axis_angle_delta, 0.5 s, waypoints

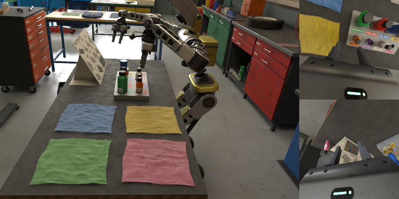R 534 -309 981, 22 32 -92, -84 55 -1, 52. L 362 359 1042, 18 -1 -98, -1 -100 1, 52. Base. Camera 422 1596 1474, -8 -89 -46, -100 6 6

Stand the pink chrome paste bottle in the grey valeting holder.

right position: 11.1 -2.7 -5.1; rotation: 0.47 -0.49 -0.74 35.3
left position: 0.0 0.0 0.0
base: 0.0 0.0 0.0
